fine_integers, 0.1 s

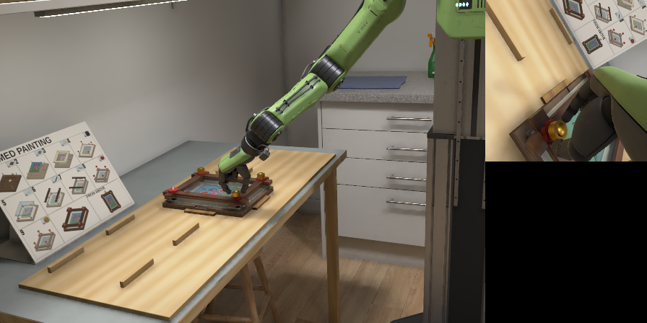R 354 -586 83, -27 -9 -96, 32 -95 0, 15, tips 14 25 124, 16 66 125, 7 45 63, -10 43 55. Base. Camera 1692 152 648, -84 -45 -30, -45 89 -7
35444,-58559,8350,30203,5028,-4346,1538,1400,2490,12407,1554,6578,12507,651,4479,6271,-1006,4309,5536,0,0,0

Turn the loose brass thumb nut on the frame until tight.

35532,-58356,8177,27449,10932,-5242,1548,1400,2390,12407,1557,6503,12436,651,4479,6372,-1002,4270,5556,-5,0,1
